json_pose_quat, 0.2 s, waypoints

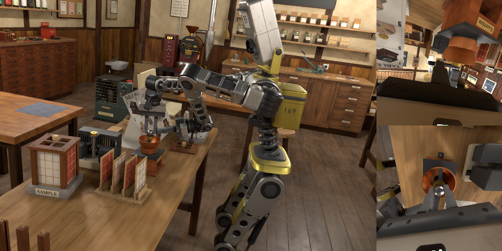R 493 96 181, 1 0 -100, 98 20 1, 24. L 460 36 163, 95 20 -26, -20 98 0, 0. Base. Camera 234 1341 663, 7 -94 -33, -99 -12 11
{"right": {"position": [0.493, 0.096, 0.181], "rotation": [0.002, 0.632, 0.775, 0.004], "gripper": 0.024}, "left": {"position": [0.460, 0.036, 0.163], "rotation": [0.605, -0.082, 0.789, 0.061], "gripper": 0.000}, "base": [0.000, 0.000, 0.000]}

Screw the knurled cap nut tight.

{"right": {"rotation": [-0.001, 0.639, 0.769, 0.002], "gripper": 0.000}, "left": {"position": [0.462, 0.036, 0.163], "rotation": [0.605, -0.081, 0.789, 0.060]}}
